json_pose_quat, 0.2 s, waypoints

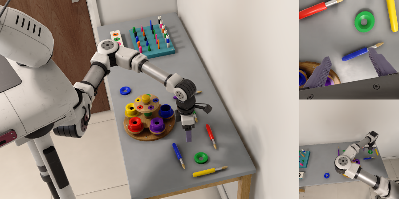R 656 -119 114, 0 -1 -100, -50 -86 1, 76. Base. Camera -9 -1046 1334, 36 65 -67, 83 -55 -10
{"arm": {"position": [0.656, -0.119, 0.114], "rotation": [0.003, 0.965, -0.261, 0.000], "gripper": 0.076}, "base": [0.000, 0.000, 0.000]}

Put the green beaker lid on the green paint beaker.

{"arm": {"position": [0.666, -0.168, 0.089], "rotation": [0.003, 0.992, -0.124, 0.000], "gripper": 0.075}}
